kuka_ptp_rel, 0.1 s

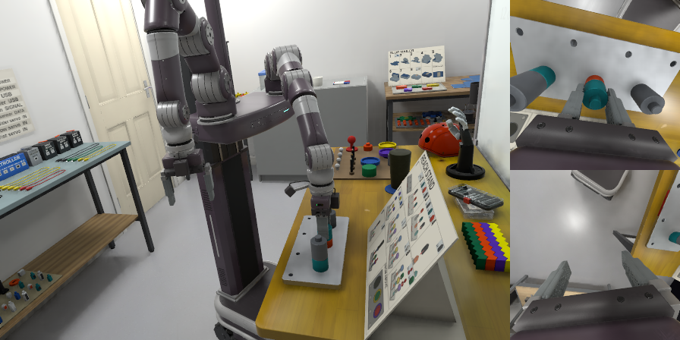R joints 66 26 14 131 -1 9 -14, 174 -445 982, 0 -1 -100, 78 62 0, 94. L joints -47 80 21 32 0 47 67, 422 -200 808, 0 0 -100, -34 94 0, 40. Torso joints 803. Base. Camera 850 -964 1364, -61 70 -37, 79 60 -13

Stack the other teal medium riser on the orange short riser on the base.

L: PTP_REL {A1 0.03, A2 -0.03, A3 0.05, A4 0.03, A5 0.01, A6 -0.05, A7 -0.04}
L: GRIP(30.9)
